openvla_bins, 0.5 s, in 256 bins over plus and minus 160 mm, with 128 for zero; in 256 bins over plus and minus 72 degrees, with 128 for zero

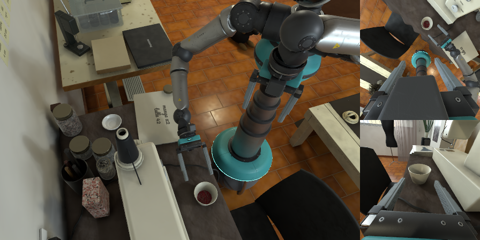R 66 193 908, 25 91 -33, -97 21 -15, 80. L 208 -24 635, -2 58 82, -90 -37 24, 80. Camera 895, 2 -58 -82

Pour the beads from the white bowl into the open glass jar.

129 129 127 128 126 129 255 128 128 128 128 128 128 255
